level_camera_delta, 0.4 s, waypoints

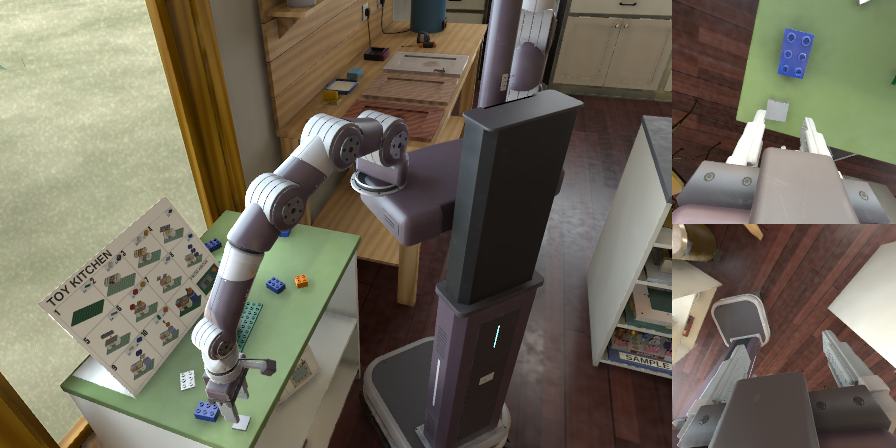R 522 639 1349, 0 100 0, 91 0 41, 94. L -256 891 562, 0 100 1, 21 -1 98, 45. Base. Camera 945, -3 60 80, 100 5 0

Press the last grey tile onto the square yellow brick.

R500500500500500500500 L503506490499500500500 B500500500
